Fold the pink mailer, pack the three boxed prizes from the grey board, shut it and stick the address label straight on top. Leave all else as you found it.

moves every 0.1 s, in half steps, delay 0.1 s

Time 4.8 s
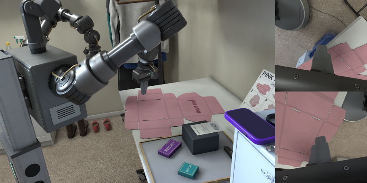C524 R496626530486598515426500433000e523533464 L432626600514598485574500567000e369536635

B500500585
B500500585
B500500582
B500500579
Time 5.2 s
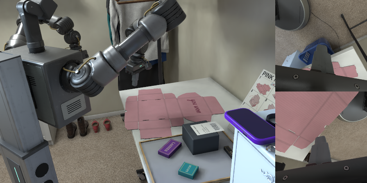C524 R483626556483598511445500417000e526533499 L404626608517598489555500583000e334536627

B500500575
B500500573
B500500568
B500500563
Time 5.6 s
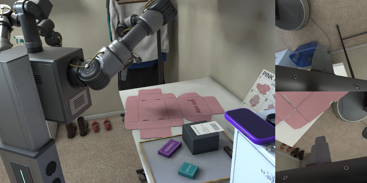C524 R470626573481598507462500408000e524533522 L382626609519598492538500592000e313536616

B500500556
R502500499 B500500551
B500500545
R502500499 B500500538
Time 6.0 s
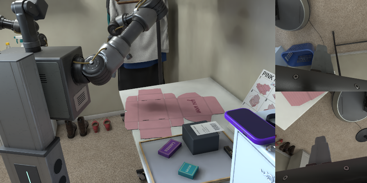C524 R456626586480598504478500403000e517533545 L363626607520598495522500597000e293536602

R502500499 B500500530
L503500500 B500500523
B500500515
R503500497 B500500508
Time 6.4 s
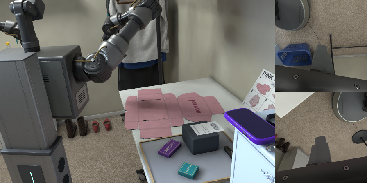C524 R447626592480598502486500401000e511533559 L353626605520598497514500599000e282536591

B505500502
B517500500
B533500499
B545500500
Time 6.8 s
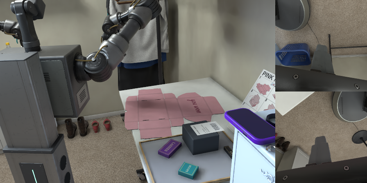C524 R448626597480598503487500401000e512533566 L354625610520598498513499599000e283536598

B553500500
B554500500
B549500500
B539500500
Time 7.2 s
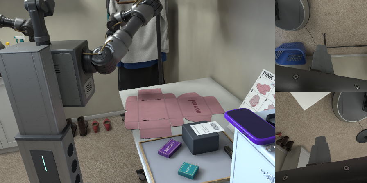C524 R451627621479598502487499401000e515534588 L357627634520598497513500599000e286536620

B524500500
B509500499
B500500494
B499500486
